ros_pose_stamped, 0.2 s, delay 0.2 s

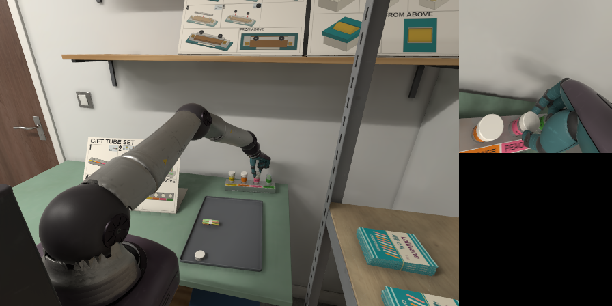R 820 -174 87, 3 -2 -100, 90 -43 4, 15, tips 15 26 124, 15 68 126, 7 44 66, -10 41 59, -21 41 53. Base. Camera -158 -270 612, 89 21 -40, 23 -97 1
pose: {position: {x: 0.8204, y: -0.1737, z: 0.0870}, orientation: {x: 0.846, y: 0.533, z: 0.009, w: 0.017}}
gripper: {position: 0.0152}
thumb: {thumb_x: 0.0154, thumb_y: 0.0258, thumb_z: 0.1243}
index: {index_x: 0.0152, index_y: 0.0682, index_z: 0.1258}
middle: {middle_x: 0.0066, middle_y: 0.0438, middle_z: 0.0665}
ring: {ring_x: -0.0095, ring_y: 0.0414, ring_z: 0.0589}
little: {little_x: -0.0213, little_y: 0.0409, little_z: 0.0535}
base: {forward: 0.0000, left: 0.0000, turn_left: 0.000}

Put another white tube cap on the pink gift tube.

pose: {position: {x: 0.8201, y: -0.1737, z: 0.0848}, orientation: {x: 0.846, y: 0.533, z: 0.009, w: 0.017}}
gripper: {position: 0.0007}
thumb: {thumb_x: 0.0154, thumb_y: 0.0298, thumb_z: 0.1243}
index: {index_x: 0.0160, index_y: 0.0615, index_z: 0.1245}
middle: {middle_x: 0.0065, middle_y: 0.0437, middle_z: 0.0669}
ring: {ring_x: -0.0097, ring_y: 0.0411, ring_z: 0.0594}
little: {little_x: -0.0209, little_y: 0.0409, little_z: 0.0534}
base: {forward: -0.0001, left: -0.0001, turn_left: 0.000}
